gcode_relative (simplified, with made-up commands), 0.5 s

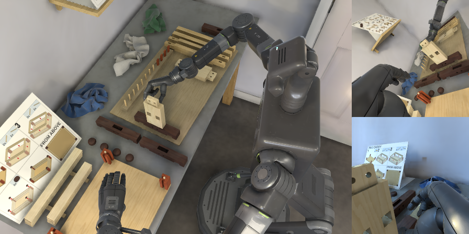R 525 -140 119, 19 74 -64, 95 2 31, 21, tips 15 21 125, 15 71 126, 6 43 75, -10 40 66, -21 39 59. L 471 333 263, 23 -37 -90, -17 89 -42, 96, tips 15 12 123, 21 -106 124, 4 -106 125, -13 -107 122, -28 -104 102. Base. Camera 183 617 1223, 16 -53 -83, -97 -25 -3

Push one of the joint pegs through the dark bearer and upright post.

T1 G91 G1 X42.3 Y-3.9 Z-8.5 A-28.1 B-8.8 C11.3 S8.5
T1 M100 (thumb) 0.2 7.0 -1.2
T1 M100 (index) 0.5 -3.8 -1.3
T1 M100 (middle) 0.1 0.8 -0.1
T2 G91 G1 X0.3 Y0.1 Z-0.2
